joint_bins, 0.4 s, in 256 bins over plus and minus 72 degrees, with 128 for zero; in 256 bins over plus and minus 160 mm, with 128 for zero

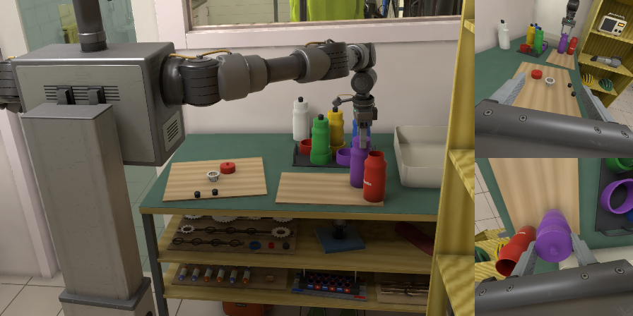R joints 88 53 -104 42 -79 10 162, 534 -639 172, 0 0 -100, 99 14 0, 57. L joints 69 53 -116 108 15 22 -121, 470 121 201, 18 -97 -18, -98 -19 0, 96. Torso joints 924. Base. Camera -1033 -645 830, 88 25 -41, 24 -97 -7

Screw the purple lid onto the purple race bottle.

128 128 128 128 128 128 128 173 128 128 128 128 128 128 128 222 128 128 128 128
